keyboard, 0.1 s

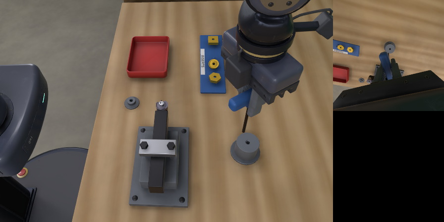R 111 398 289, 3 100 -1, 47 -3 -88, 17. Base. Camera 559, -5 82 57, 100 6 0

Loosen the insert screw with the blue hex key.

> a20 r5 w7 e2 x17
